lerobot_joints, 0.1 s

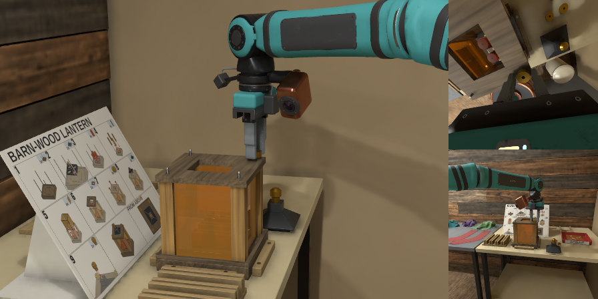R joints 28 3 91 0 85 153, 617 -300 206, 0 0 -100, -3 -100 0, 33. Camera 160 847 518, 40 -88 -24, -91 -41 -2
{"j1.pos": 28.3, "j2.pos": 3.2, "j3.pos": 91.4, "j4.pos": -0.1, "j5.pos": 85.2, "j6.pos": 153.5, "grip.pos": 30}

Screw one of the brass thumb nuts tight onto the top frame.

{"j1.pos": 28.3, "j2.pos": 3.2, "j3.pos": 91.4, "j4.pos": 0.0, "j5.pos": 85.2, "j6.pos": 122.0, "grip.pos": 30}
